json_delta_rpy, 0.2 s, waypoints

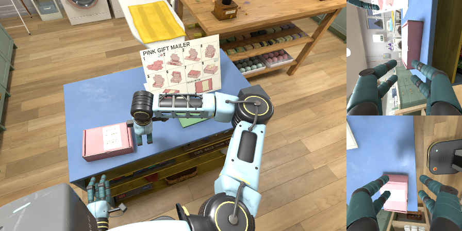R 442 -140 970, 15 8 -98, -98 11 -14, 60, tips 18 -38 131, 19 39 131, -19 39 131, -19 -38 131. L 328 59 906, 97 -11 -20, -20 2 -98, 28, tips 18 22 131, 19 -22 131, -19 -22 132, -19 22 131. Base. Camera 70 -121 1627, 52 -21 -83, -34 -94 2

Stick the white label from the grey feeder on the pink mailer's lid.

{"right": {"position": {"x": 6.8, "y": -0.1, "z": -3.4}, "rotation": {"roll": 0.0, "pitch": 0.3, "yaw": 0.0}, "thumb": {"thumb_x": 0.0, "thumb_y": -0.8, "thumb_z": 0.2}, "index": {"index_x": 0.0, "index_y": -0.1, "index_z": 0.1}, "middle": {"middle_x": 0.0, "middle_y": 0.1, "middle_z": 0.1}, "ring": {"ring_x": 0.0, "ring_y": -0.2, "ring_z": 0.3}}, "left": {"position": {"x": 6.6, "y": -0.1, "z": -2.2}, "rotation": {"roll": 0.0, "pitch": 0.2, "yaw": 0.0}, "index": {"index_x": 0.0, "index_y": 0.0, "index_z": -0.1}, "middle": {"middle_x": 0.0, "middle_y": -0.1, "middle_z": 0.0}, "ring": {"ring_x": 0.0, "ring_y": 0.0, "ring_z": 0.3}}, "base": {"forward": 2.2, "left": 0.0, "turn_left": 0.0}}
